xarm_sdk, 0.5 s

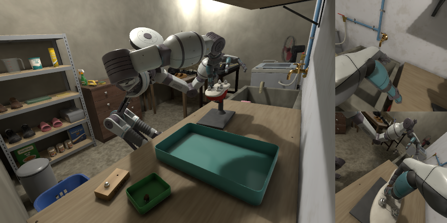R 629 -233 225, 1 0 -100, 13 99 0, 4, tips 29 40 154, 24 73 154, 9 56 79. L 796 209 223, 19 -71 -68, -97 -23 -3, 119, tips 21 13 152, 30 -130 154, 6 -130 154. Camera 649 -1240 467, -27 89 -37, 96 25 -8
right.set_servo_cartesian([629.2, -233.1, 224.5, 179.7, 0.6, 172.7])
right.set_gripper_position(30)
right.move_thumb(29.3, 39.8, 153.6)
right.move_index(24.3, 73.0, 154.5)
right.move_middle(9.1, 55.6, 78.8)
left.set_servo_cartesian([795.6, 208.7, 222.6, -177.2, -47.1, -78.4])
left.set_gripper_position(850)
left.move_thumb(21.4, 13.5, 151.9)
left.move_index(29.9, -129.6, 153.6)
left.move_middle(5.8, -130.1, 154.5)

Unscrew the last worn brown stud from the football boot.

right.set_servo_cartesian([633.0, -234.2, 224.1, 179.7, 0.1, 141.7])
right.set_gripper_position(69)
right.move_thumb(25.8, 34.6, 153.8)
right.move_index(23.1, 76.6, 154.3)
right.move_middle(9.1, 55.3, 79.1)
left.set_servo_cartesian([796.8, 208.7, 221.6, -177.4, -47.2, -78.4])
